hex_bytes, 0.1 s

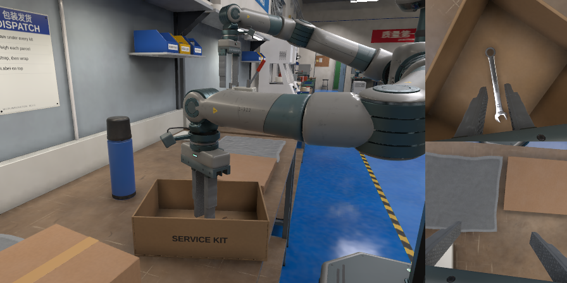R 68 67 1180, 0 100 0, -41 0 -91, 128. L -18 339 604, 0 100 0, -59 0 81, 32. Camera 383, 0 26 97, 100 0 0

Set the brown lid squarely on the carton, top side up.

80080080080080080000077B8677227FF80371BBFE
